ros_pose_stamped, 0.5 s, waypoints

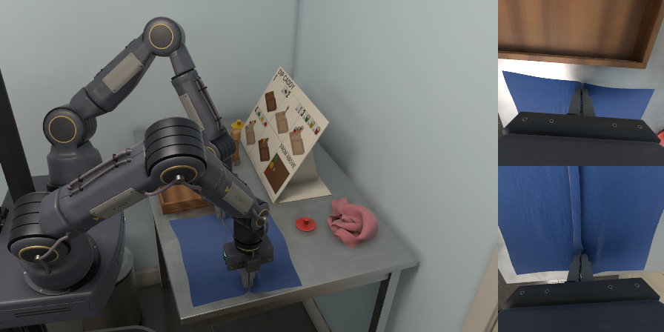R 476 -156 15, 0 0 -100, 99 13 0, 2. L 442 106 16, 0 0 -100, 99 13 0, 2. Base. Camera 323 -946 900, 15 81 -56, 98 -17 2
right_pose: {position: {x: 0.4756, y: -0.1562, z: 0.0154}, orientation: {x: 0.659, y: 0.753, z: 0.000, w: 0.001}}
right_gripper: {position: 0.0019}
left_pose: {position: {x: 0.4420, y: 0.1064, z: 0.0164}, orientation: {x: 0.660, y: 0.752, z: 0.001, w: 0.000}}
left_gripper: {position: 0.0019}
base: {forward: 0.0000, left: 0.0000, turn_left: 0.000}

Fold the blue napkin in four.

right_pose: {position: {x: 0.4584, y: -0.1583, z: 0.0945}, orientation: {x: 0.659, y: 0.752, z: 0.000, w: 0.001}}
right_gripper: {position: 0.0030}
left_pose: {position: {x: 0.4248, y: 0.1039, z: 0.0953}, orientation: {x: 0.659, y: 0.752, z: -0.001, w: -0.003}}
left_gripper: {position: 0.0029}
